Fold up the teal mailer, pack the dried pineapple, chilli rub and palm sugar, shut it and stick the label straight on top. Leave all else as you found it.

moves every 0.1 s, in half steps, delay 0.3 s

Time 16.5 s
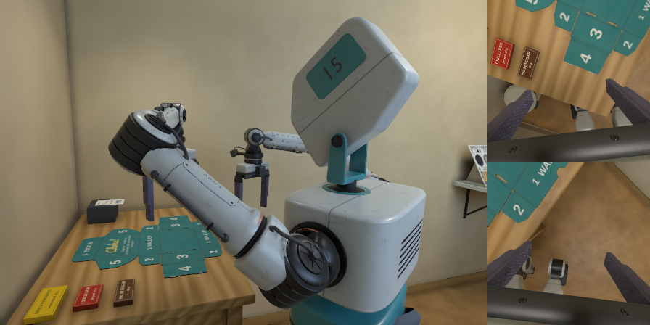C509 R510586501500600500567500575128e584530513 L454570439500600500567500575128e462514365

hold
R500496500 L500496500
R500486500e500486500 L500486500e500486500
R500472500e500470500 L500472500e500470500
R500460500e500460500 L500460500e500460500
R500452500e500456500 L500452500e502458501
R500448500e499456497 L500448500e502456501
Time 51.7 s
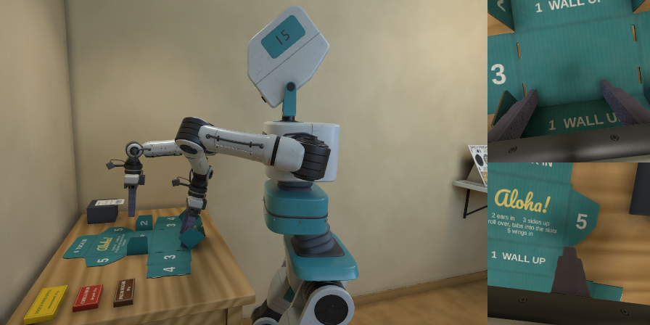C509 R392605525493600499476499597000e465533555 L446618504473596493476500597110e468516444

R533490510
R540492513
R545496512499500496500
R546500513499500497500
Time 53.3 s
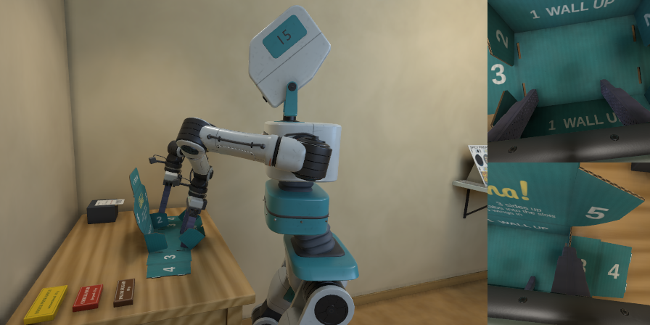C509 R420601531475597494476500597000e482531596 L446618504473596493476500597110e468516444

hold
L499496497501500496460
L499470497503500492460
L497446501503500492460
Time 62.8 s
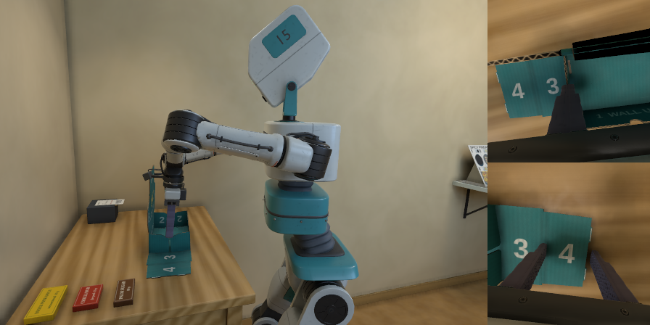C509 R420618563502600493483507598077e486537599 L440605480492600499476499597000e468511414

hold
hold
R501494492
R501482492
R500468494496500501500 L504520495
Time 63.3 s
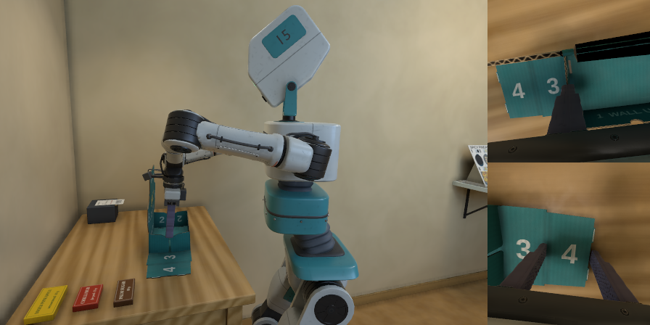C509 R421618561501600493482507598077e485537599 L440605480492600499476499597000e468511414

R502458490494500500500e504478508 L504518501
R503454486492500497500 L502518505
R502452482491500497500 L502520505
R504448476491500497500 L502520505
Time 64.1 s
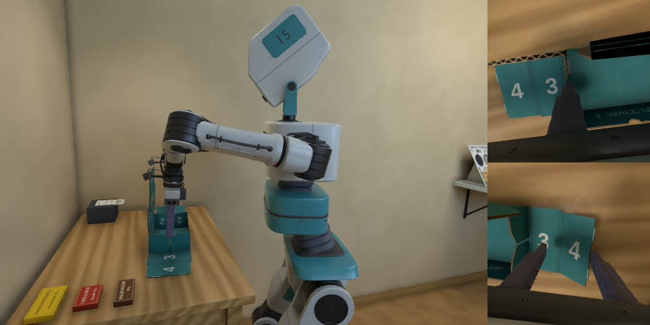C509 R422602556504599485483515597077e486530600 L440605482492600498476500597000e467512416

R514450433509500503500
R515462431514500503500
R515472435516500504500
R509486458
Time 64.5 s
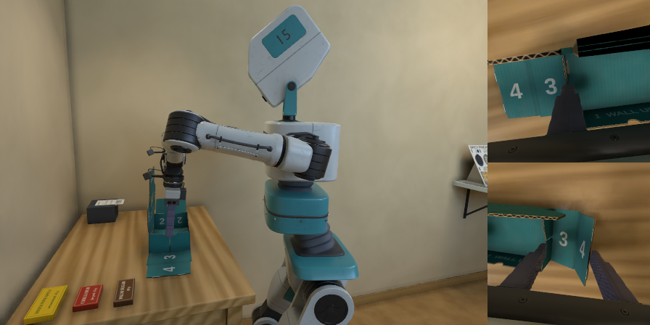C509 R425590544502599488482512598076e483526597 L440605482492600498476500597000e467512416

R502496484502500501500
R498502499
hold
R497504508
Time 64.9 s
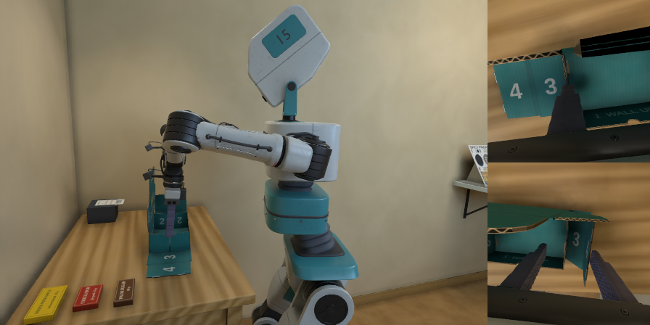C509 R427586535501600496482504598076e479523592 L440605482492600499476500597000e467512416

R490508539500502500500
R481512576502502501500
R478514594504502499500e528500534
R480514597504504499500e527500531
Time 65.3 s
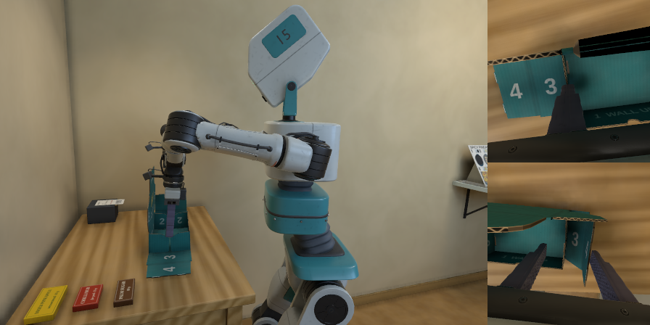C509 R426586539500600496483504598076e480523593 L440605482492600499476499597000e467512416

R478514596504504501500e526500529
R478516594504504501500
R477524592504504501500
R479536588504504499500
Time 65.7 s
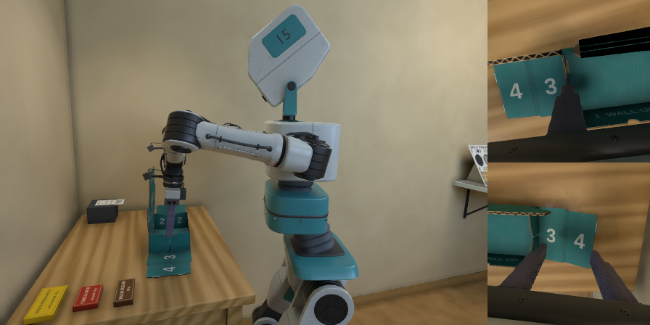C509 R422589559500600498485502599076e486523600 L440605482492600499476500597000e467511416

R483554575503504499500
R486572557502506501500
R491588531
R495588507
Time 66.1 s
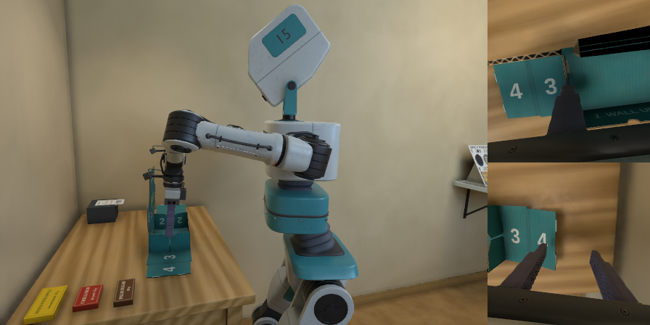C509 R418596578500600500488500599076e488526603 L440605482492600499476500597000e467511416

R502546484500496500500
R503496467499492502500
R504456453499492504500
R509442440499492504500
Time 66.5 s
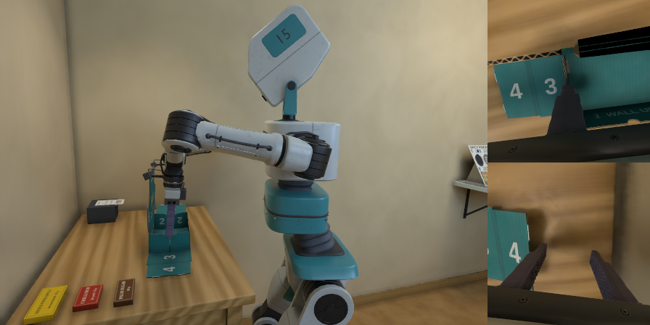C509 R417612581500600500489500599076e488533602 L440605482492600498476500597000e467511416

R513442428500490506500
R516450421500490506500
R519460413498490506500
R520472405499490504500e483482483 Le499510502
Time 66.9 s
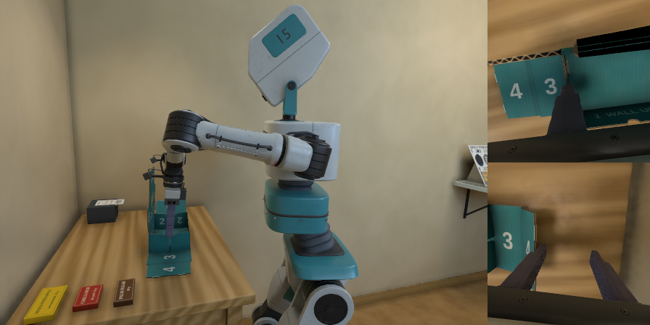C509 R419601569496600500482499598076e489528603 L440605482492600498476500597000e467511416

R520486403
R522498404
R521514412
R519526426
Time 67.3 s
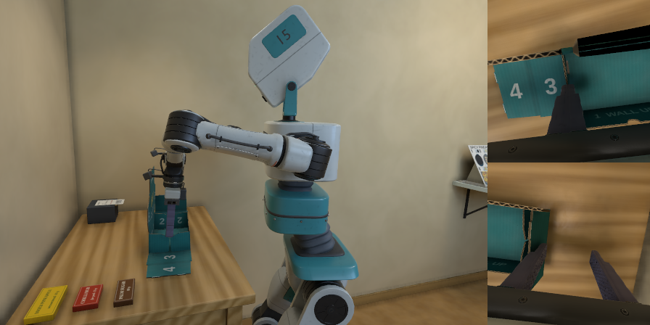C509 R423594550492600499476499597076e485525599 L440605482492600498476500597000e467512416

R514538445
R510548461
R505558481
R501570492
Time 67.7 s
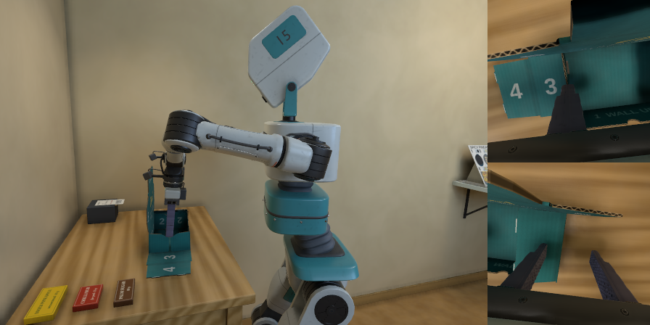C509 R427598534492600499476499597076e480527593 L440605482492600498476500597000e467511416

R499576504 L503520497
R497568508500500500500
R497540509
hold
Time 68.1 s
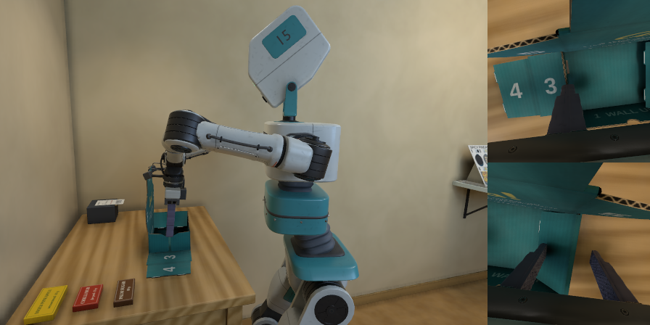C509 R428613532493600499476500597076e479533591 L440605482492600499476499597000e467512416

hold
hold
R497502501500500500460
R498502499500500500460
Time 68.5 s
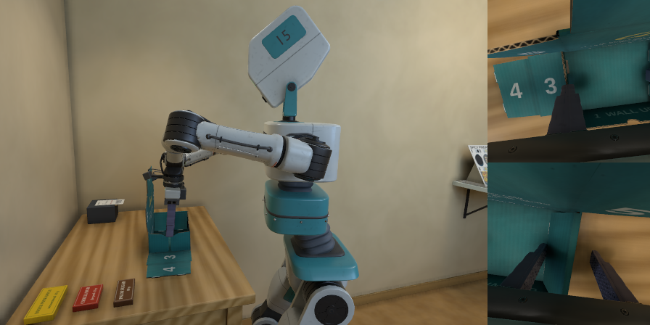C509 R428616533493600498476500597076e479535591 L440605482493600499476499597000e467512416

R498502499500500500460
hold
hold
R500502500500500500460
R499502502502500501463
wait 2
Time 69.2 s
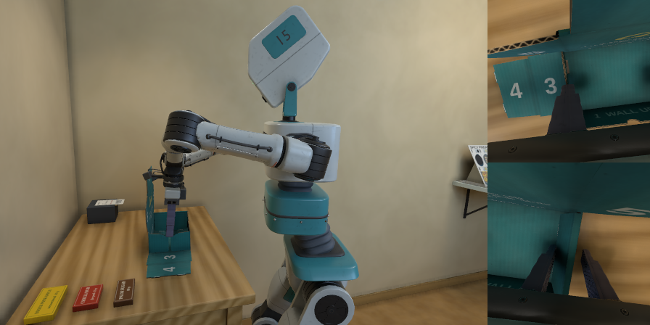C509 R428616533493600498476500597037e479535591 L440605482493600499476499597000e467512416

hold
hold
hold
hold
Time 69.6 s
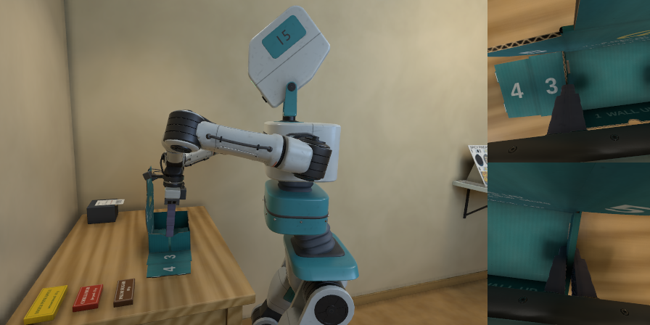C509 R428616533492600499477500597008e479535592 L440605482492600499476500597000e467512416

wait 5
R499512497
R498520499
R500526500
R500532500
R500538500
R500540500
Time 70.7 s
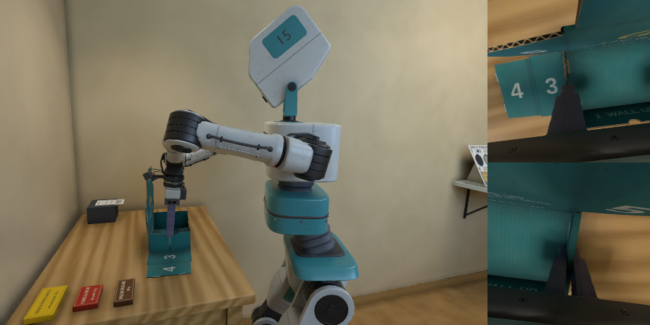C509 R428616533492600499476499597008e479535591 L440605482492600499476500597000e467512416

R500542500
hold
hold
R498526499501500498514
R498512499
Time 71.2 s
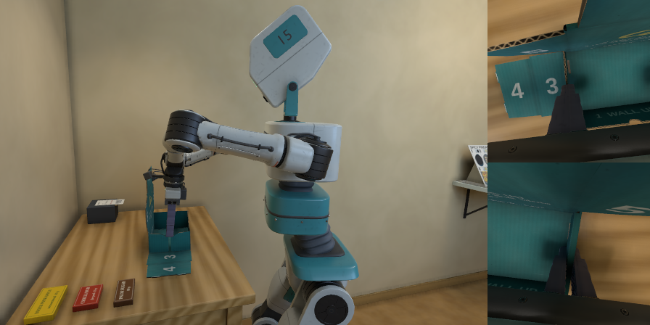C509 R428616533492600499476499597008e479535591 L440605481492600499476499597000e467512416

R498506499
R496502499
R498494499
R498486499
R498464499
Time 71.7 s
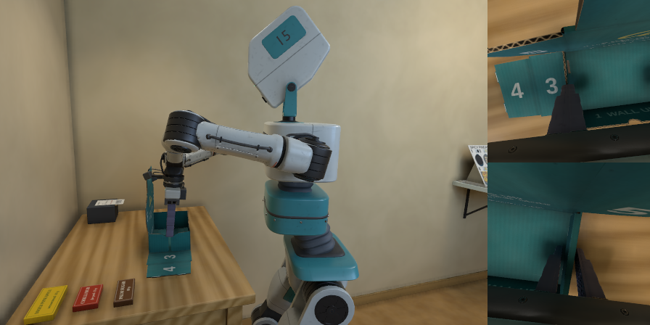C509 R427616533493600499476499597022e479535591 L440605482492600499476500597000e467512416

R498438499
R498426499
R500430500e501462504
R500458500
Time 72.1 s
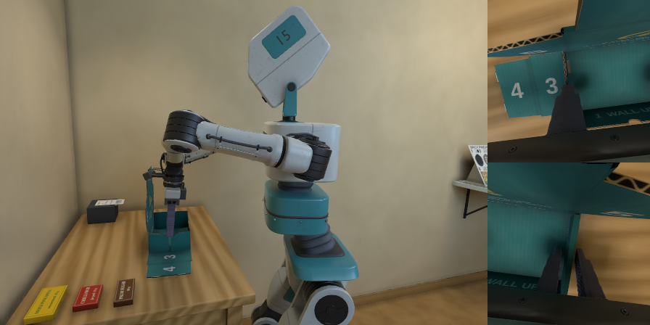C509 R427608533493600499476499597022e479532592 L440605482492600499476500597000e467512416

R498486499
hold
hold
hold
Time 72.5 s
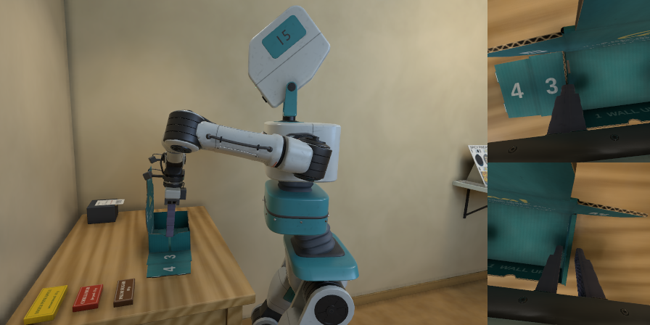C509 R428598533493600499476499597022e479527592 L440605482492600499476500597000e467512416

R497504501500500500478
hold
hold
hold
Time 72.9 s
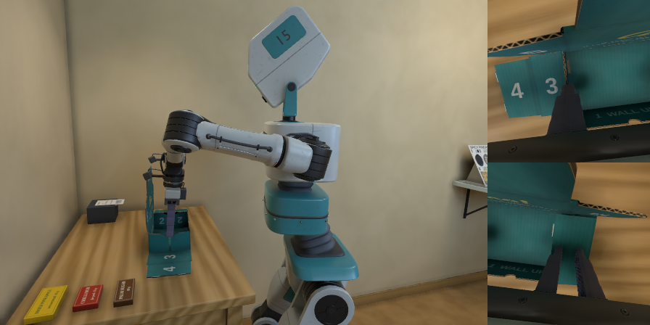C509 R428598533493600499476499597022e479527592 L440605482492600498476500597000e467511416

hold
hold
hold
R498508495
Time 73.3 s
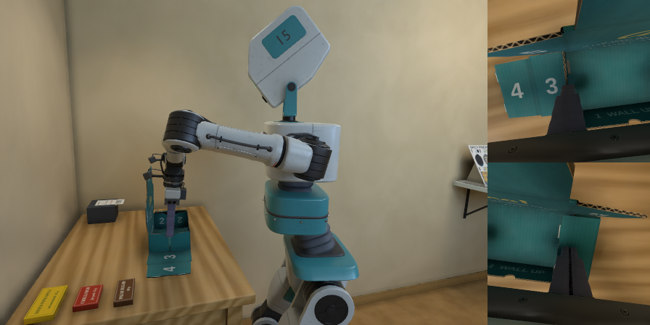C509 R427598533493600499476499597000e479527592 L440605482492600498476500597000e467511416

R497516490
R498522493
R498522499
R498528499
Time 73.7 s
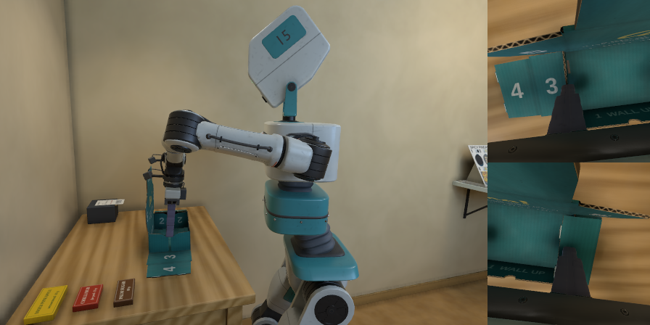C509 R427599532493600499476499597000e479527591 L440605482492600498476500597000e467511416

R498536499
R497540501
R497544501
R497546501 L503520499
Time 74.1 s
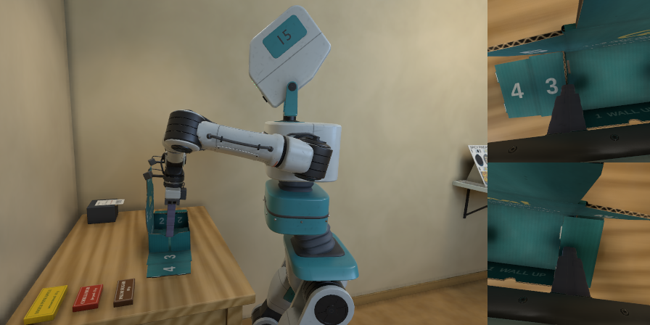C509 R427600532492600499476499597000e479528591 L440605482492600498476500597000e467512416

hold
L503520499499500496500
hold
R498536499500500500540
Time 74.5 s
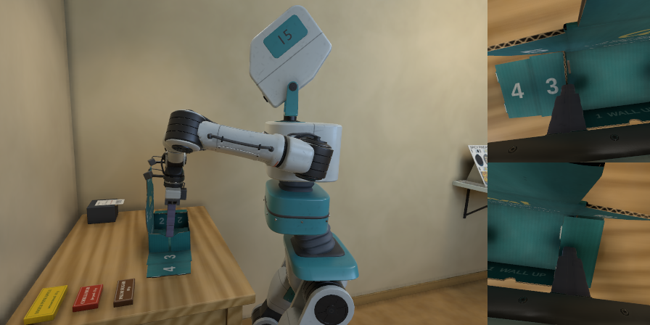C509 R427600532493600499476499597000e479528591 L440605481492600498476499597000e467512416

R498500499501502498540
R496464505499504497540
R492442529499506497540
R487446559501506498540
R482474583501506496540
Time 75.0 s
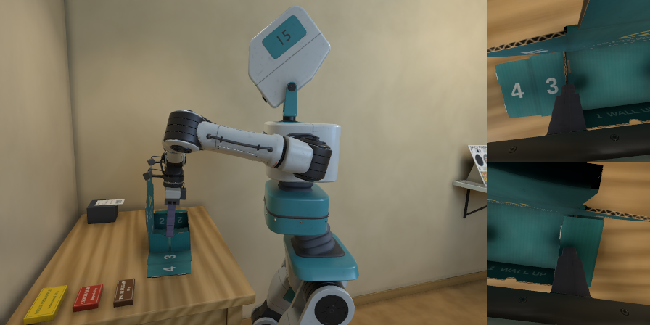C509 R427597532495600499477500597014e478527591 L440605482493600499476500597000e468512416

R481494593501506496500
R480502595501506496500
R480502595501506496500
R478502596501506496500
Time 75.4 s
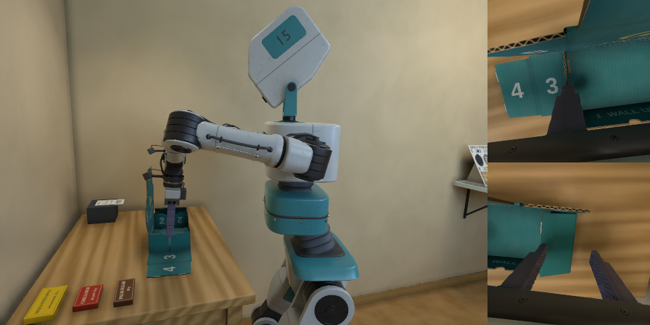C509 R424590548497600500482500598076e483524597 L440605481493600499476500597000e467512416

R481502587
R490502552501502498500
hold
hold
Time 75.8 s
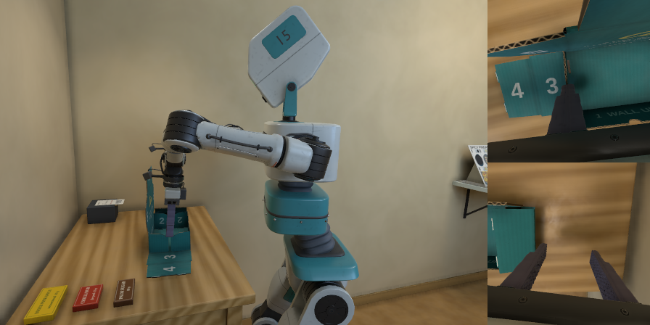C509 R420590569499600500486500599076e488525602 L440605482493600499476500597000e467511416

R498504499
R498504495498500499476
R504508472484498496500e500500500
R508512448470494495500
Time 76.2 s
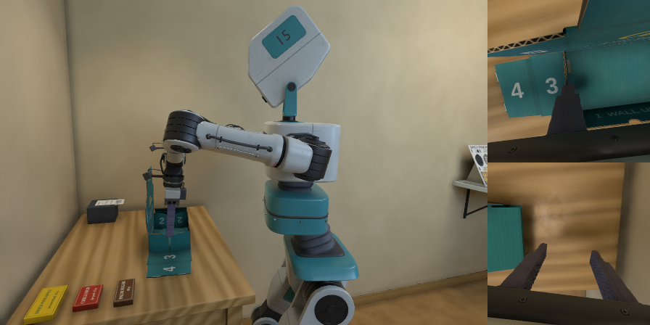C509 R420590571500600500486500599076e488525602 L440605482492600499476500597000e467512416

R509514440464492493500
R511516440462492493500
R512516438462494493500
R511516440464494493500
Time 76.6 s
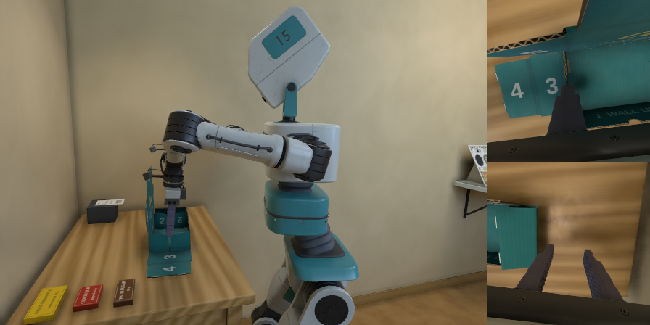C509 R422592561503598482483518597052e488527603 L440605482492600499476500597000e467512416

R508522443468494495500
R508530450472494494500e500562489
R507544462482496496500e503574486
R508552473e506558489
